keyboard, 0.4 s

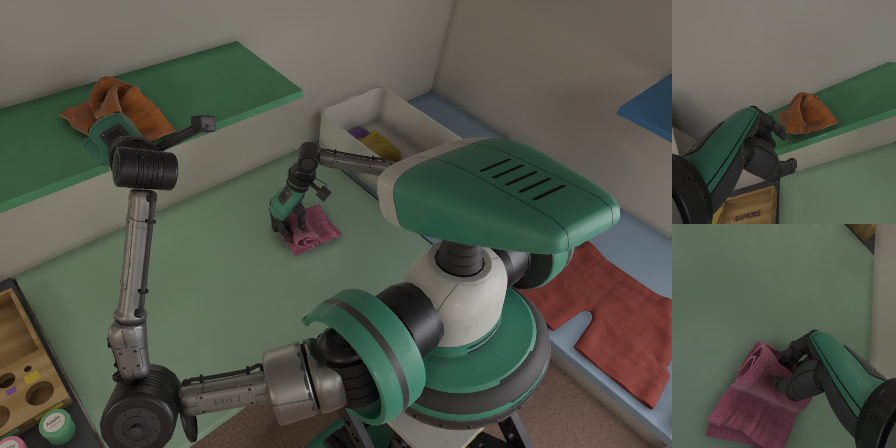R -22 979 905, 29 95 15, -83 32 -46, 17, tips 15 32 124, 20 63 125, 4 64 125, -13 59 121, -28 61 109. L -285 545 648, -13 86 49, 67 45 -59, 20, tips 15 -23 124, 15 -71 126, 6 -44 74, -10 -40 66, -21 -39 60. Base. Camera 1015, 6 72 69, 100 -9 0

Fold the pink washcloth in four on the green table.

R> d2 r1 w1 x17 thumb 2 18 -6 index 0 -10 -3 middle 0 -5 -2 ring 0 -1 0 little 0 -1 0
